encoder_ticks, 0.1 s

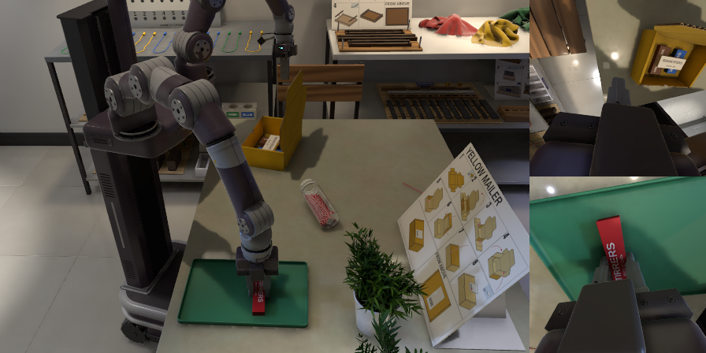R joints 29 62 18 67 1 33 43, 480 -418 769, 0 1 -100, -95 -30 0, 27. L joints 57 27 18 101 17 45 -69, 291 463 941, 8 -24 -97, 1 -97 25, 0. Torso joints 711. Base. Camera 757 -1139 1628, -27 78 -57, 95 31 -3
2376,2754,2252,2813,2057,2423,2539,27,2701,2359,2251,3195,2240,2556,1259,0,711,0,0,2048

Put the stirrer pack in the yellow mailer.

2376,2682,2252,2858,2056,2450,2540,18,2702,2359,2251,3195,2240,2556,1258,0,711,0,0,2048
